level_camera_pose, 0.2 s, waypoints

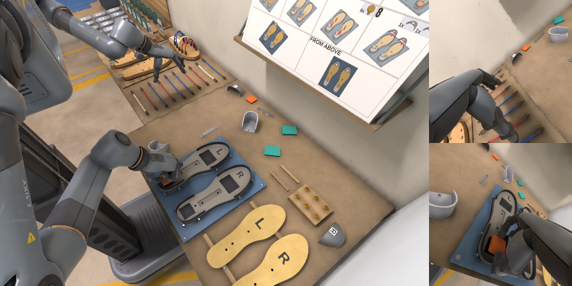R -187 629 344, -4 98 -17, 91 11 41, 18, tips 17 23 108, 26 68 109, 6 45 63, -14 43 56. L -213 545 767, 0 100 0, -86 -1 -51, 96, tips 17 13 122, 29 -106 123, 6 -107 125, -18 -107 121. Base. Camera 1529, -5 79 60, 100 6 0
R453657336496598483591511541018t500500500i500500500m500500500r500500500 L447636442500600500414499449096t500500500i500500500m500500500r500500500 B500500500

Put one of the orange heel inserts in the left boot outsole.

R453659336490598483590516541003t501506498i500492497r500499501
